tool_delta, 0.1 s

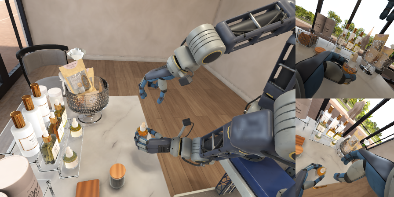R 49 280 428, -1 100 0, -91 -1 41, 38, tips 13 14 105, 20 65 105, 5 64 105, -8 34 55. L 38 440 424, -59 23 77, 80 0 61, 33, tips 14 -14 105, 18 -60 105, 4 -61 106, -11 -58 102. Camera 539, 7 55 83, 99 -13 0

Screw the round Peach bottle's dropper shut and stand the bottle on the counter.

R489506484500500500499t500500500i499500500m500500500r500500500 L494513541500500500485t500474494i499513497m500508497r500502499
